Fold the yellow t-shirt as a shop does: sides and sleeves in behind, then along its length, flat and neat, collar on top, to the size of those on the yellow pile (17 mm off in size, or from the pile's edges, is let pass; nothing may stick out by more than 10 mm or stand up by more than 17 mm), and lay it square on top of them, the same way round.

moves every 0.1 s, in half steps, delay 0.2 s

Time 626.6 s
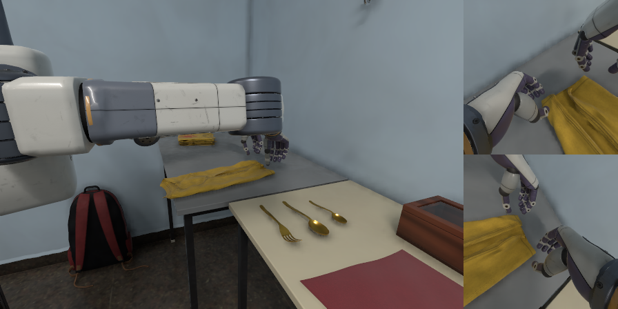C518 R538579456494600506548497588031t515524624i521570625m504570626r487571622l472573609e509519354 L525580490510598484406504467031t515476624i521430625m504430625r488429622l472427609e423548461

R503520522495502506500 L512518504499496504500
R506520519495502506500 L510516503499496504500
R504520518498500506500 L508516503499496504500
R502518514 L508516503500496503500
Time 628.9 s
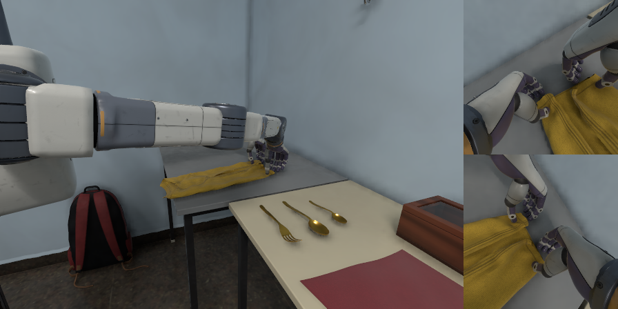C518 R539592465487599502548505588032t515523624i521570625m504570625r487571622l472573609e497529372 L530591491505598482408498461031t515476624i521430625m504430625r488429622l472427609e432538455

Rm500500501
Rt500505500i500495500m500496501r500494500l500495500 L498504499t500495500i500504500m500505499r500506500l500505500
R500502497 L497504498m500505500
R498502496i500495500m500495500r500494500l500495500 L496502499m500505500r500506500l500505500
R498502496t500504500i500495500m500495500r500494500l500495500 L496502499t500496500i500504500m500504500r500506500l500505500
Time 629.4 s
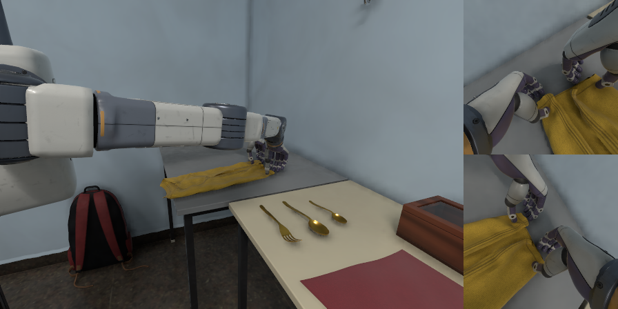C518 R539592465487599502548505588028t515525624i521568625m504568625r487568622l472571609e497529371 L530591491505598482408498461028t515475624i521432625m504432625r488432622l472430609e431539455

R496502495t500504500i500495500m500495500r500494500l500494500 L496504499t500496500m500505500r500506500l500505500
R496502495t500504500i500495500m500495500r500494500l500494500 L496502499t500496500i500504500m500505500r500506500l500505500
R498502496t500504500i500494500m500495500r500494499l500494500e506490492 L494502498t500496500i500504500m500505500r500506500l500506500
R498502496t500504500i500494500m500495500r500494499l500494500 L494504498t500496500i500504500m500505500r500506500l500505500
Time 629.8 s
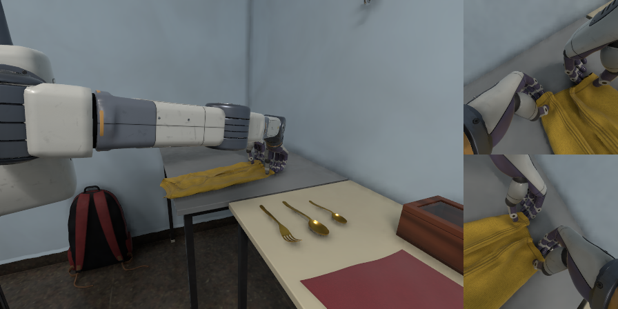C518 R539592464487599502548505588017t515530624i521562626m504562625r487560622l472564609e500529368 L529591491505598482408498461018t515470624i521436625m504438625r488440622l472436609e429542456

R498502496t500504500i500494500m500495500r500494500l501494500 L496504499t500496500i500504500m500505500r500506500l501506500
R498502496t500504500i500494500m500494500r500495500l501494500 L496502499t499496500i500504500m500505500r500506499l501506500
R499502494t500504500i500494499m500494499r500495500l500494500 L494502498t499496500i500504500m500505500r500506499l500506500
R499502494t500504500i500493499m500494500r500494500l500494500 L494504498t499495500i500504500m500506500r500505500l500505500
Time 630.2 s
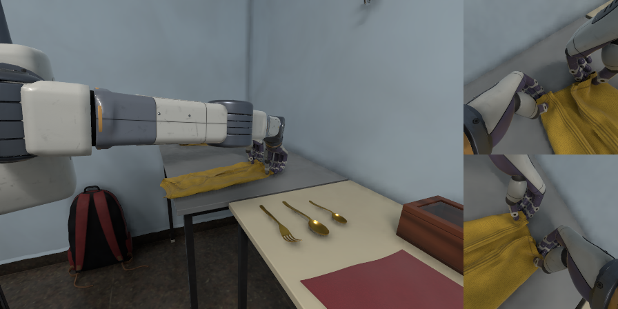C518 R538592463487599502548505588007t515534624i521556626m504557626r487554621l472557610e501528367 L528591490505598482408498461009t516466624i521440625m504443625r488446622l472442609e428544457

R498504496t499505500i500493498m500494499l500495500 Lt500495500i500505500m500506499l500506500
R498504499t499506499m500494499 Lt500495500i500505500m500507499
Rt500509497m500496498 L500504500t500493500i500505500
Rt501521492i498488495m501493496 Lt500497499i500507499m500504498
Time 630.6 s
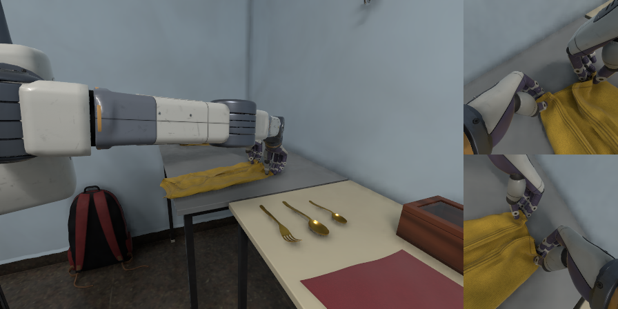C518 R538591462487599502548505588002t515536625i522552626m504552627r487547622l472550610e502527365 L526591490505598482408498461001t515462625i521445626m504448627r487452622l472450610e426546458

Rt503531486i498482492m501490494 Li500507498m500502498
Rt503533485i498481492 Lt500489496m500506497
Lt502476492i498510496m501508497
Ri500480491 Lt503466486i498515493m501511495
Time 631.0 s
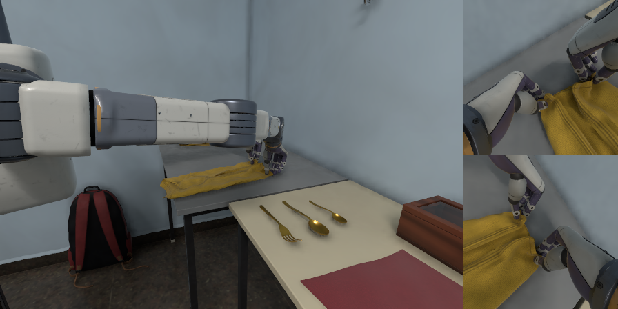C518 R537592462487599502548505588000t515537625i519552626m503552626r487546622l472549610e502527365 L526590490505598482408498461000t515464626i522448626m504449626r488453622l472451609e426546458

Lt503464484i498518492m501511494
Li497518492
hold
hold
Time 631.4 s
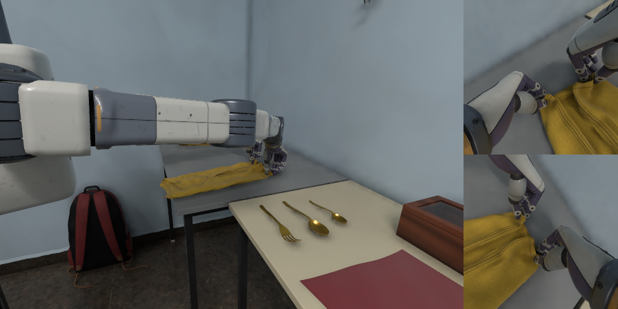C518 R538592462487599502548505588000t515537625i522552626m502552626r487546622l472549610e502527365 L526590490505598482408498461000t514458625i521447626m502452625r488453622l472451609e426546458

Li500520491
hold
hold
Li496519492
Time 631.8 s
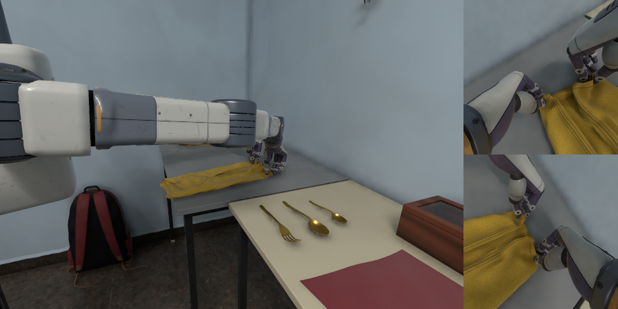C518 R538592462487599502548505588000t515537625i522552626m502552626r487546622l472549610e502527365 L526591490505598482408498461000t514457624i523447626m502452625r487453622l472451609e426546458

Li495518492
hold
Lm503509496
hold
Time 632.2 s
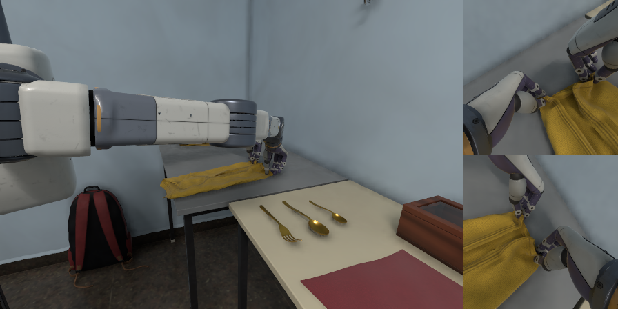C518 R538592462487599502548505588000t515537625i522552626m502552626r487546622l472549610e502527365 L526591490505598482408498461000t513456624i522447626m502452625r487453622l472451609e426546458

Li498520491
hold
hold
hold
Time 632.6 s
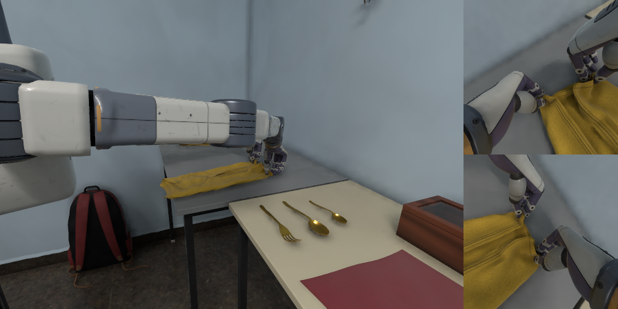C518 R538592462487599502548505588000t515537625i522552626m502552626r487546622l472549610e502527365 L526590490505598482408498461000t514456624i520444627m505451626r487453622l472451609e426546458

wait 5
R500498500 L500500500
R500492500 L500494500
R500486500 L498486499
R498480499 L500480497
R497478500 L498480499
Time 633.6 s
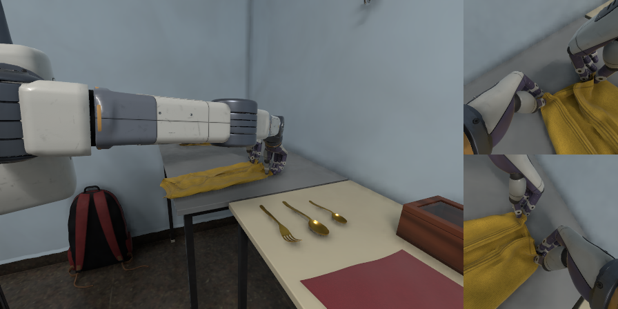C518 R538591462487599502548505588000t515537625i522552626m502552626r487546622l472549610e503526365 L526590490505598482408497461000t514456624i519444627m505451626r487453622l472451609e426547458

R497480500 L498480499
R497482500 L498482499
R500486500 L500486500
R500492500
